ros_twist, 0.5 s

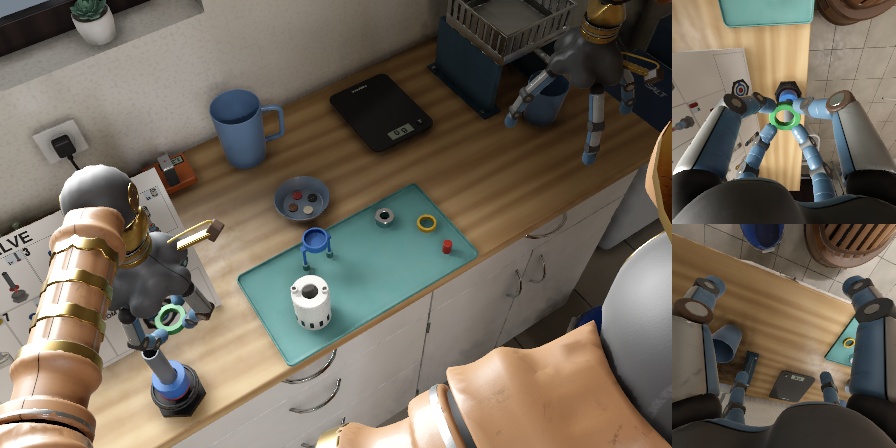R 424 -421 217, 0 0 -100, 64 77 0, 195, tips 0 -110 179, 109 0 179, 0 109 179, -109 0 179. L 635 356 237, 0 0 -100, -88 -47 0, 41, tips 0 31 178, 29 0 179, 0 -29 179, -31 0 179. Camera 131 458 1050, 43 -39 -81, -72 -69 -5

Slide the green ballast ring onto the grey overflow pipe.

right_twist: {linear: {x: 0.000, y: 0.001, z: 0.000}, angular: {x: 0.00, y: 0.00, z: 0.00}}
right_gripper: {position: 0.195}
right_thumb: {thumb_x: 0.000, thumb_y: 0.000, thumb_z: 0.000}
right_index: {index_x: 0.000, index_y: 0.000, index_z: 0.000}
right_middle: {middle_x: 0.000, middle_y: 0.000, middle_z: 0.000}
right_ring: {ring_x: 0.000, ring_y: 0.000, ring_z: 0.000}
left_twist: {linear: {x: 0.002, y: 0.096, z: -0.033}, angular: {x: 0.00, y: 0.00, z: 0.00}}
left_gripper: {position: 0.026}
left_thumb: {thumb_x: 0.000, thumb_y: 0.000, thumb_z: 0.000}
left_index: {index_x: 0.000, index_y: 0.000, index_z: 0.000}
left_middle: {middle_x: 0.000, middle_y: 0.000, middle_z: 0.000}
left_ring: {ring_x: 0.000, ring_y: 0.000, ring_z: 0.000}
